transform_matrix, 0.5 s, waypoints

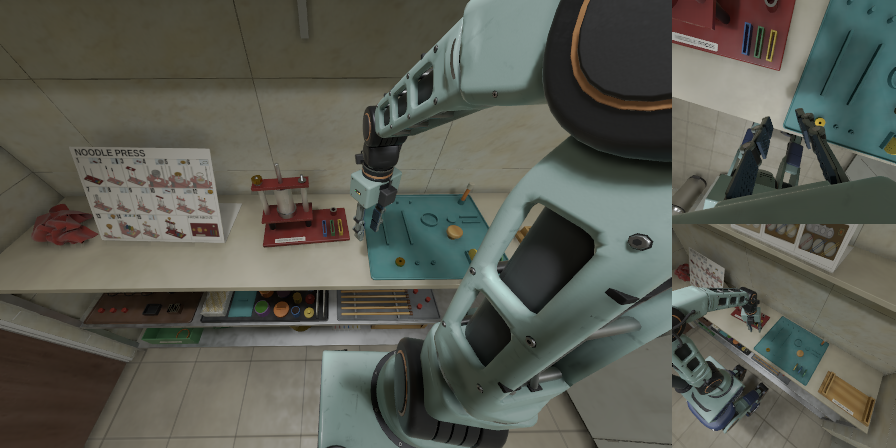R 384 59 153, 0 1 -100, 59 -81 0, 43. Base. Camera -2 136 616, 65 1 -76, 2 -100 0
matrix: 0.808 0.590 -0.001 0.384 0.590 -0.808 0.005 0.059 0.002 -0.005 -1.000 0.153; gripper: 0.043
base: 0.000 0.000 0.000

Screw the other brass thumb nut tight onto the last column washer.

matrix: 0.513 0.859 -0.004 0.366 0.859 -0.513 0.001 -0.053 -0.001 -0.003 -1.000 0.088
